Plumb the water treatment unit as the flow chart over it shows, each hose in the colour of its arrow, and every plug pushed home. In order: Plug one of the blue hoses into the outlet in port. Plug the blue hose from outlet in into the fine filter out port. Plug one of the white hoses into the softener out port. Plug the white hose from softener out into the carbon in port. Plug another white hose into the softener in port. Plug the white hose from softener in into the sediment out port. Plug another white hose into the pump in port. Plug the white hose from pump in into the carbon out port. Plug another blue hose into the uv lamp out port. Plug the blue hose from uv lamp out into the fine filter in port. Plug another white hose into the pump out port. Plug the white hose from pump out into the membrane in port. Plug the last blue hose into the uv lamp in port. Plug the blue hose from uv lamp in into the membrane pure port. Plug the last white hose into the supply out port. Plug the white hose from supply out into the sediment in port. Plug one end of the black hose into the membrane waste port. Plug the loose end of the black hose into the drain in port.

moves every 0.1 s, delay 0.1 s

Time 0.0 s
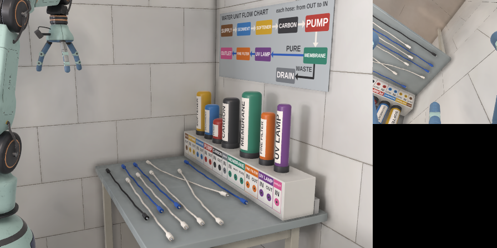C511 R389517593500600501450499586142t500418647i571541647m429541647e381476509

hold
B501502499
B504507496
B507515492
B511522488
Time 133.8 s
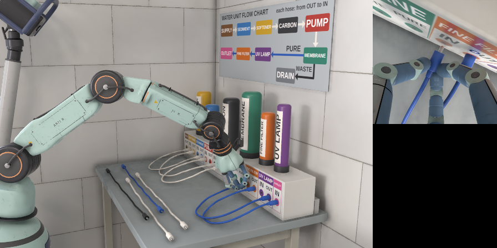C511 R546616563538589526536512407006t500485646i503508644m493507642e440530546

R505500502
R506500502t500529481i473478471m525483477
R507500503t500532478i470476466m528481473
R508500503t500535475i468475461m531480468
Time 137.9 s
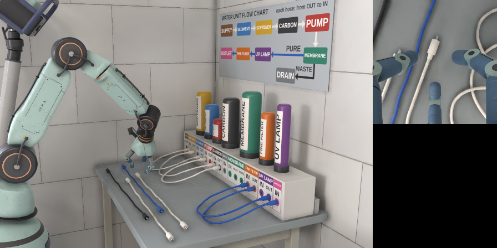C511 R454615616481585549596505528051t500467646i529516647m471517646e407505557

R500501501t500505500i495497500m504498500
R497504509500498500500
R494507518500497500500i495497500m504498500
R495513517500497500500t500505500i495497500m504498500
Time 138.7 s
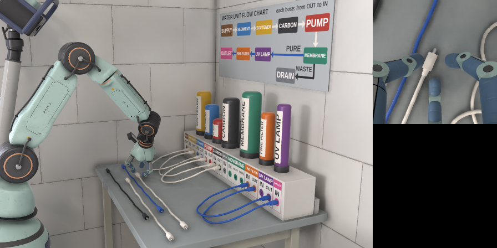C511 R452622622478585548594505534032t500476646i520511647m478513646e412508561

R504508501t500505500i495497499m504498500
R503511500t500505500i495497499m504498500
R501515500t500505500i495497500m503498501
R500514500t500499500i496498500m501499502
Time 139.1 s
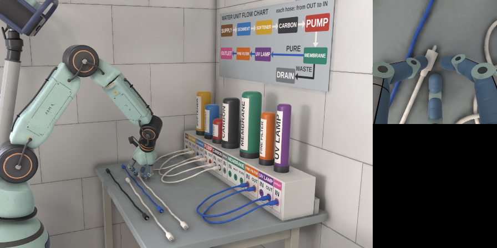C511 R453626622478585548594505534018t500481646i514508646m487509644e415511563

Ri498499500m494501504
R499508502t500514493i484491489m506494495
Rt500528485i469482474m520485483
Rt500537475i462478459m530480468
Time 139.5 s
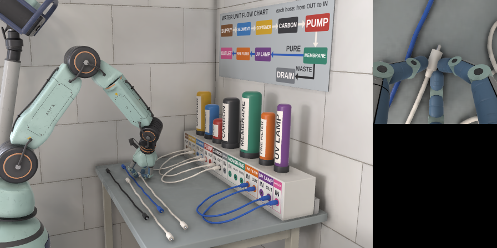C511 R453627622477585548594506534008t500482645i508506644m495506641e416511563

Rt500535476i467478463m529480470
hold
Ri469477464
hold
hold
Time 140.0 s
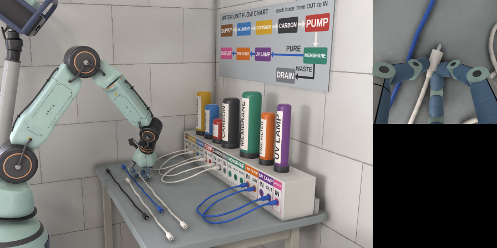C511 R453627622478585548594506534006t500484645i505507643m495506641e416511563

R502492502500501500500
R504477502500504500500
R508465501500514500500t500531479i470478468m527481473
R514463499499524501500t500526484i475481475m522483480
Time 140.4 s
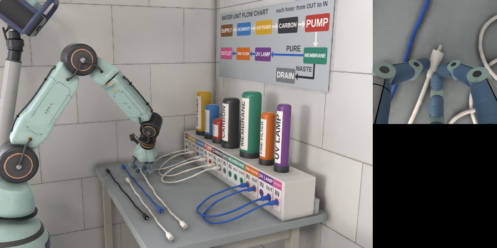C511 R455621623480585549596506529006t500485644i505508643m495507641e413509562

R522468499498528502500t500524486i478482479m520485483
R530475500498528502500
R535483500499529502500t500526485i476481477m521484481
R537489500499529502500t500525485
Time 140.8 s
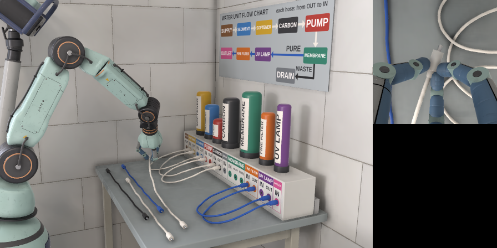C511 R466608623499586551599509488006t500485645i505508643m495507641e405504557

R538495500499529502500t500526484i476481476
R539499501500529502500t500529481i473479471m525482476
R539501501500529502500t500532478i470477467m528480472
R538503502500528502500t500533476i468476464m529479469
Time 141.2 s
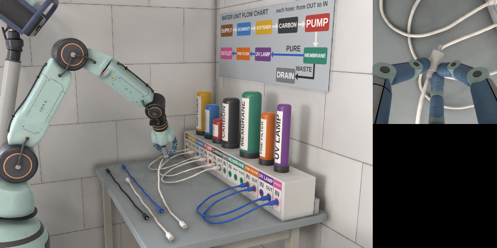C511 R483606623517586548584513447006t500485645i505508643m495507641e407505558

R536505503501526502500
R534507503501525501500
R530508504500524501500
R527509506500522501500
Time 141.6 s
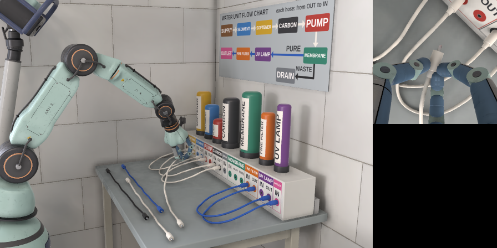C511 R499608624531587539558516420006t500485645i504508643m495507642e413510562

R525511507501521501500
R523513507501519501500
R518513506501515500500
R513511506501510500500
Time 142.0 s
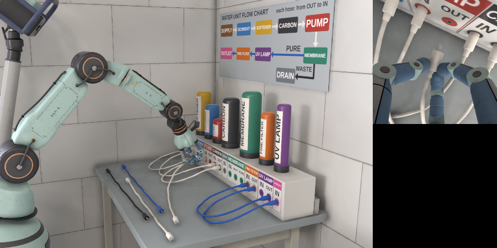C511 R510613627539587530532518407006t500485645i504508643m495507642e420516568

R507506504500505500500t500531479i470477467m528480472
R502502501500502500500t500526484i475480475m523483480
Rt500524486i477482479m520484483
hold
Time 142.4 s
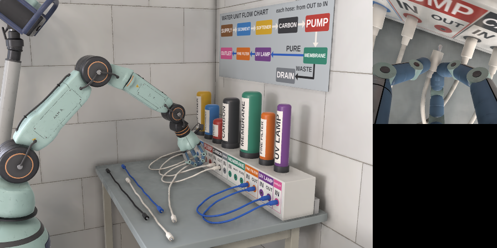C511 R512616629541587528525518405006t500485645i504508643m495507642e422519570

R501500500i477481478
R503501502499499500500
R506502504498498501500
R507502505498498502500
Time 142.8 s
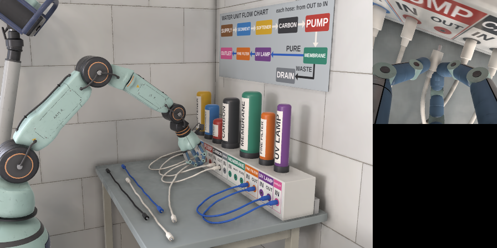C511 R513616629540587527526518405006t500485645i505508644m495507642e423520571

R508501504
R507500503
R506500503
R506500503
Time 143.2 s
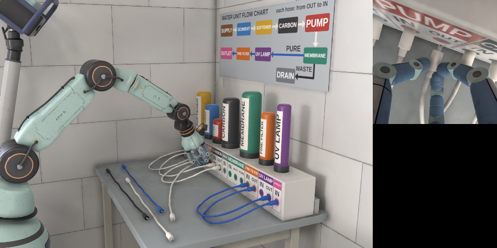C511 R516616631539588527527517405006t500485645i505508644m495507642e426523572

R505501502500499500500
R505500502
R506500502t500528482i474480473m524482478
R507500503t500531479i471478468m527481473
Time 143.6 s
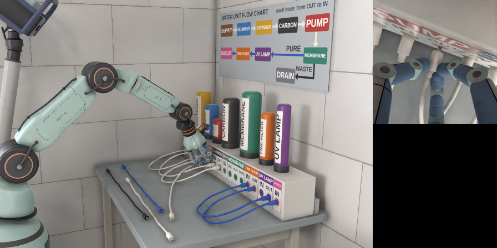C511 R517616632538589527528517405006t500485645i504508643m494507642e427525573

R508500503t500534476i469476463m530479468
R509500503
R511500503
R512500504
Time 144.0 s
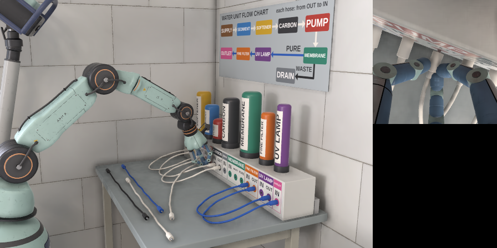C511 R519616632538589527528517406006t500485645i503508643m494507642e428526573

R510501504
R510500504i470476464
hold
hold
R505501501t500529480i473479470m528480473
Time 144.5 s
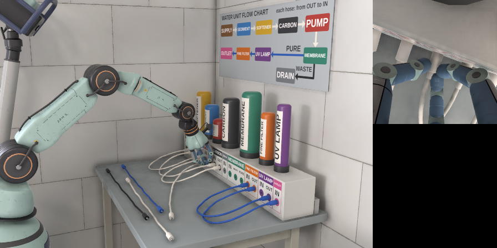C511 R519616632537589527528516406006t500486644i503509643m493508642e429527574

R501501500t500511492i490490488m511490490
R501501499t500490500i514505501m487504502
R500499499t500481502i524510503m478509505
R494492495t500480503i523510505m475510506
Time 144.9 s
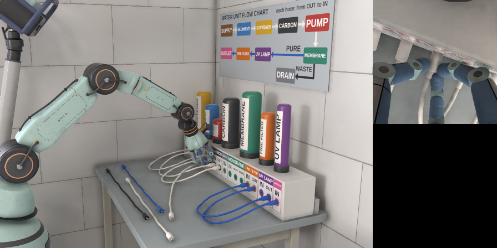C511 R519616632538588527528517406008t500484644i505508642m493508641e428526573

R487484488499499501500t500487502i521508504m482508504
R482477476497492506500t500496501i517505503m493503501
R477475466495484510500t500501500i507501501m500501500
R477478458494479513500i501499500
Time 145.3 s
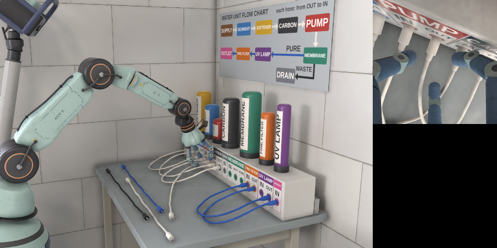C511 R514610627534590527532516407053t500465647i529518647m470517647e424520569

R479483453492476514500i497498500
R482487450490475514500
R483490448489476514500
R485494448487476513500
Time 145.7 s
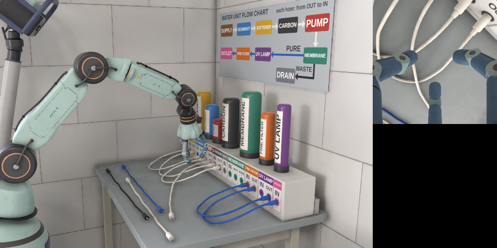C511 R505603607509597523559513420051t500467647i529517647m471517647e423516562

R486497447486476511500
R487499446485476510500
R487500447485476509500
R487502447484475507500
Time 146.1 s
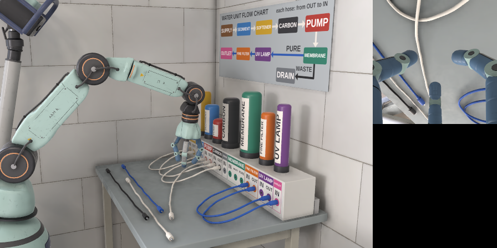C511 R498601584489599502581511443051t500467647i529517647m471517647e425517558

R487504447484475506500
R487506446483475504500
R488510447482476503500
R488516450482476501500
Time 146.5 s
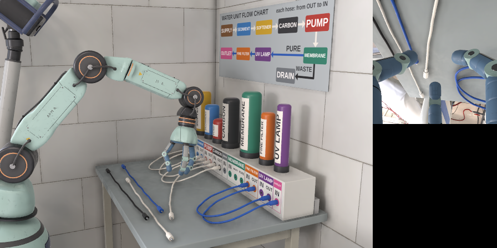C511 R493603560485596475596508473051t500467647i529517647m471517647e423515556

R489522454483476500500
R492524466487481500500
R495522480491487499500
R498514492495493499500
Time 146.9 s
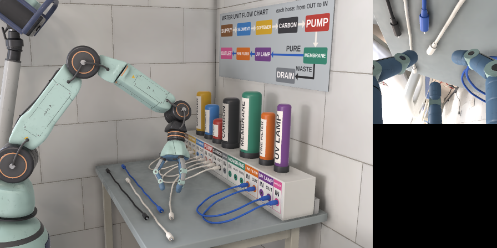C511 R490611540497587451600505504051t500467647i529517647m471517647e419512554

hold
hold
R500500500
R500501498t500505500i495497500m504497500
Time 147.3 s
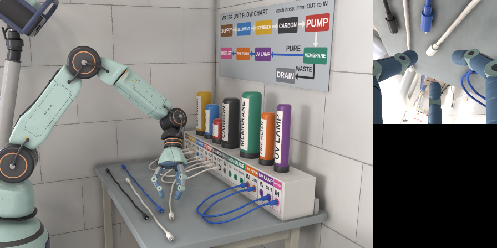C511 R489615538501585447599505510051t500467647i529517647m471517647e419512555

R500504489500499500500
R501508480500498500500t500505500i495497500m504497500
R501514481500498500500t500505500i494497500m505497500
R500517489500498500500t500505500i495497500m505497500
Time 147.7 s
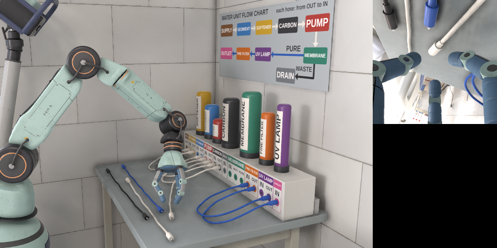C511 R490617532502585447599505511040t500472647i524514647m475514647e420512553

R500517495t500505500i494497499m505497500
R500513499500499500500t500505500i494497499m505497500
R500510500t500505500i495497500m505497500
R500509501t500505500i496497500m505497500
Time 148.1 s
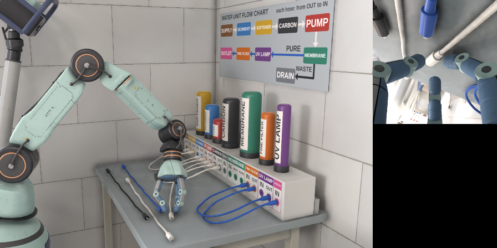C511 R490624531503585447599505513027t500478647i517510646m481511647e423514553

R500512500t500505500i496497500m505497500
R500515500t500505500i496497500m505497500
R499512499t500501500i499499502m505497500
Ri507502504m505497500
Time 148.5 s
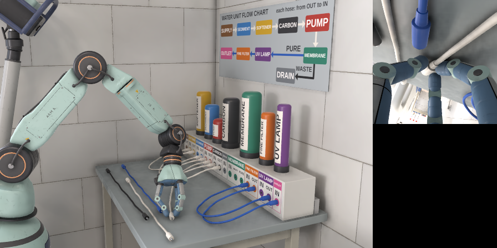C511 R490627531503585447599505514012t500482647i506506643m486508647e425516554

Rt500500499m505497499
Rt500507497i499496499m509495495
Rt500522489i482486486m526485480
Rt500533479i470479470m537479463
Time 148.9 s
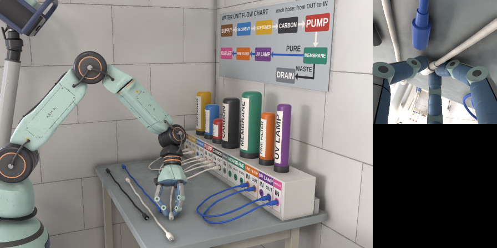C511 R490627531503585447599505514009t500482646i505506643m490506646e425516554

Rt500536475i468478464m537477458
Rm536477459
hold
hold
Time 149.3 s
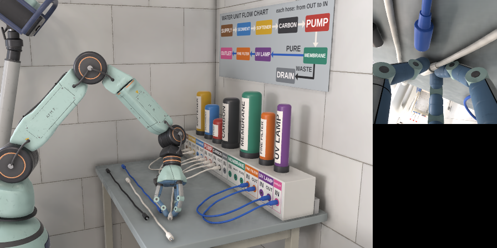C511 R489628531502584447599506514005t500484645i503506643m493506645e425516554

R502492501500498499500m536477460
R504477504501494500500
R505466509501485501500t500532478i471478467m534478463
R506464516501476501500t500527484i475481476m529480472
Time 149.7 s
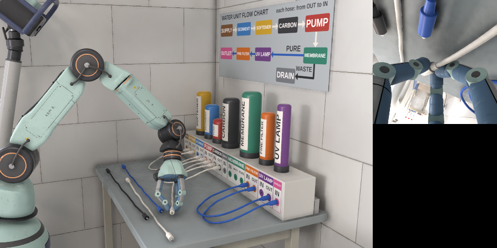C511 R491621532506585447598506520006t500485645i503507643m493507645e422514553

R510469523500472502500t500525486i478482479m527482475
R513477529500471502500t500528483i474480474m530480470
R516484532500471502500t500531479i471478469m533478465
R516488534500471502500t500534476i469477464m536476460
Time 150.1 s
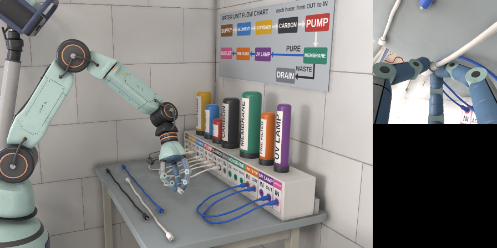C511 R496609543525585454581509559006t500484645i503507643m493507645e412507553

R517492535500471502500
R517496535500471502500
R518499536499470502500t500532478i470478467m534477463
R518501535499471502500m534477462
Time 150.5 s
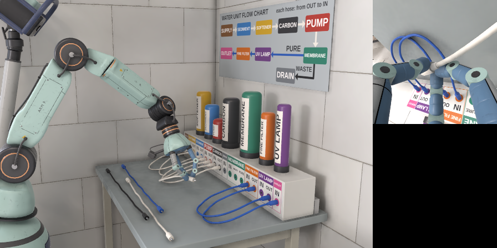C511 R503606559539586467548512587006t500485645i503507643m493507645e409506555

R519502536499471502500m534477463
R519503534499471502500m534477462
R520504533499471501500t500534476i469477464m536476460
R521506532499471501500
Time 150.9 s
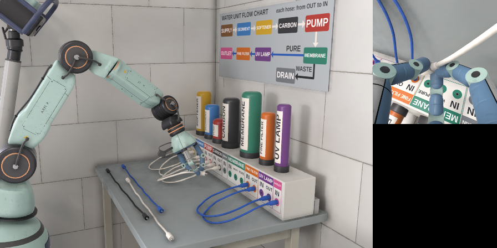C511 R511607574547587484506515599006t500485645i503507643m493507645e412507557

R522508529499472501500
R522510525499474500500
R521511520499476500500
R520512516499479500500
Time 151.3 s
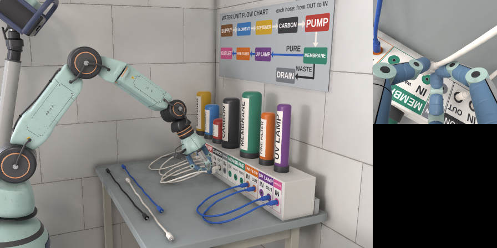C511 R520611587550587501467517593006t500485645i503507643m493507645e418512559

R518513511499484500500
R514511508499489500500t500531479i471478469m533478465
R507506504500494500500t500526483i476481476m529480472
Rt500525485i478482479m527481475
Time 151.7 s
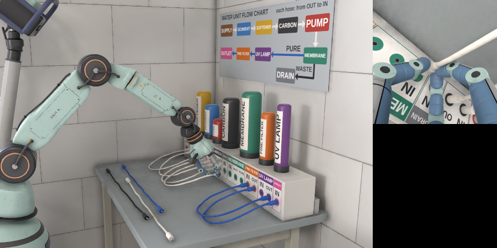C511 R527616592548587510448519584006t500485645i503507643m493507645e425518561

hold
hold
R503501501500499498500
R506502503501499496500
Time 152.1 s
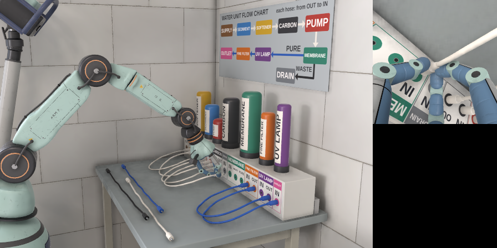C511 R528616592549587511448519583006t500485645i503507643m493507645e426518560

R508502504501499496500
R508501504501499497500
R507501503
R506501502
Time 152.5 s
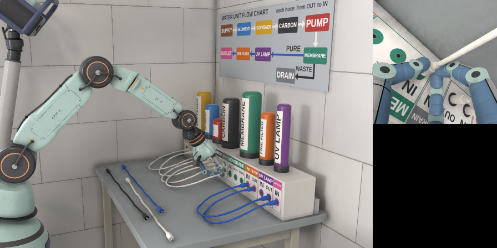C511 R531616594553584513447520583006t500485645i503507643m493507645e427519561

R506500502
R506500502
R505499502
R506499502t500528482i474480474m530479470
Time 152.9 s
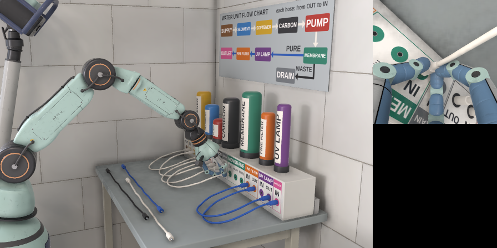C511 R533616595552584513447520583006t500485645i504507643m494507645e429521561

R507500503t500531479i471478469m533478465
R508500503t500534476i468477464m535476460
R509500504
R510500504
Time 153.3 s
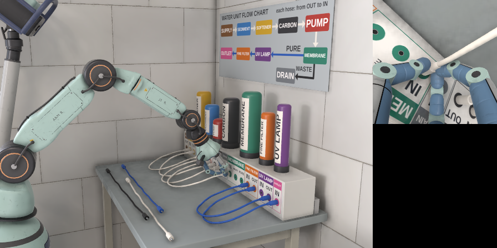C511 R534616595552584513447520583006t500486645i504507643m494508645e430522562

R511500505
R510500504
hold
hold
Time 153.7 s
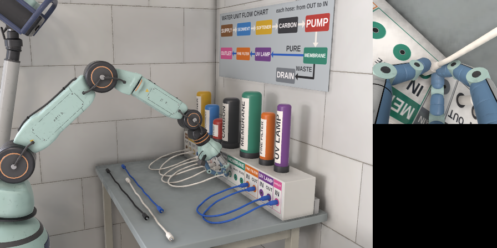C511 R535616595552585513447520583006t500486645i504508643m495508645e431523562

R504500502t500532477i468477464m534476461
R500500501t500522486i478483478m524482475
R500500501t500500498i502497497m500496495
R499499500t500483501i522509503m480508501
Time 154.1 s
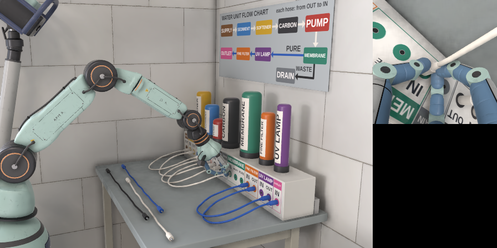C511 R535616595552584513447520583006t500485645i504508643m494508645e430522562

R493492498t500481502i525511504m478509502
R484484494500501500500t500481503i525510505
R477480491500507500500t500493501i513504502
R474481489501514501500t500499500i504500500
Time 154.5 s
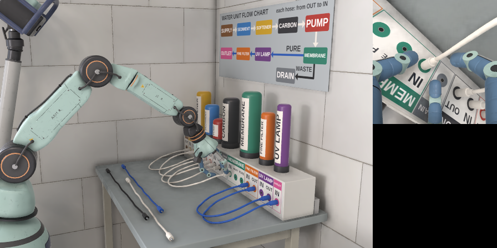C511 R530612594553584512449520584049t500466647i528517646m474516646e426519561

R474483488501519501500i500499500
R474486486501520501500
R472488484502522500500
R470490482502524500500
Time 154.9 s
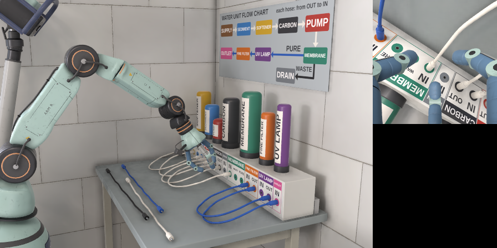C511 R519605587554584499474517595051t500466646i529517646m472517646e416511559

R467492478502526500500
R465493475502528500500
R464495473502530500500
R463498472502530500500
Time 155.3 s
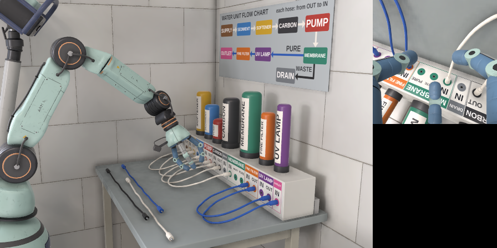C511 R504601577551584482512514598051t500466646i529517647m472517646e406504557

R464501472502530499500
R464503471502530499500
R466506471502530499500
R468510471502530498500
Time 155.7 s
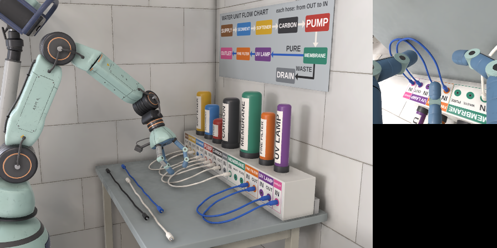C511 R489602564540584465553509584051t500466646i529517647m472517646e399501554

R471518470501530498500
R476524472501529499500
R486525480501523499500
R494521488500516499500
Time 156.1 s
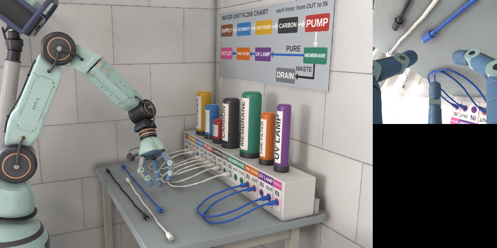C511 R477610551525585453584506555051t500466646i529517647m472517646e400501553

R498513495500508500500
hold
hold
hold
R505504491500501500500t500505500i496498500m504498500
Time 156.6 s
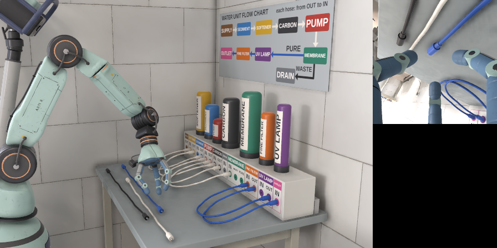C511 R476615549520585451589505546051t500466646i529517647m472517646e404503555

R508508483
R507513485500501500500t500505500i496498500m504497500
R504517492500501500500t500505500i496498500m504497500
R502517497500501500500t500505500i496498500m504497500
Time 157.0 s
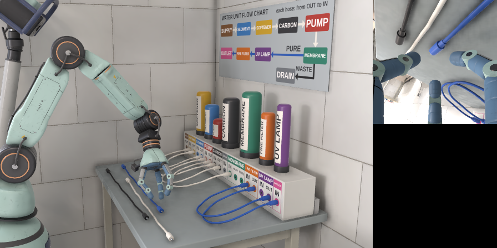C511 R479618544520585451589505544043t500471646i526515647m475515646e407505554

R501514500t500505500i496498500m504498500
R500510501t500505500i496498500m504498500
R500508500t500505500i496498500m504498500
R500512500t500505500i496497500m504498500
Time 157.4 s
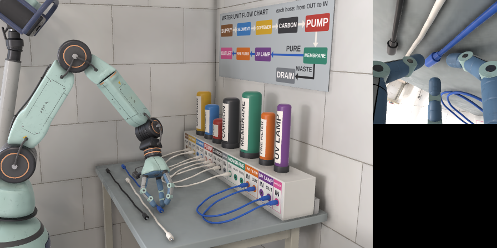C511 R479624543519585450590505544032t500477646i522513647m479512646e412507556

R499515500t500505500i497498501m504498500
R499512499t500505500i501499502m504498500
Rt500502500i505500505m504498500
Rt500499500i505499505m504497500
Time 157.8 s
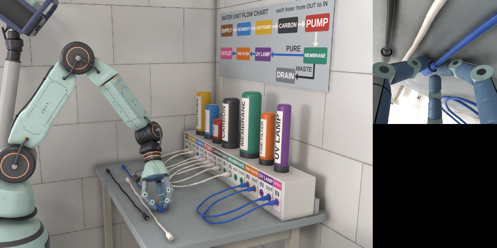C511 R479627544519585451590505544015t500483646i507508642m484510646e414508556

R501507498m504497500
Ri504498504m504497500
R500507498i504499504m501500500
Rt500499501i503498504
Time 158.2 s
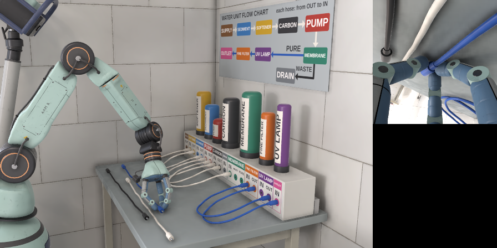C511 R479627544519585450590505544011t500482646i505506643m487507647e414508557

Ri503498503
Rt500506498i499495499m510494495
Rt500520489i483486484m527484480
Rt500528483i474481473m535479469
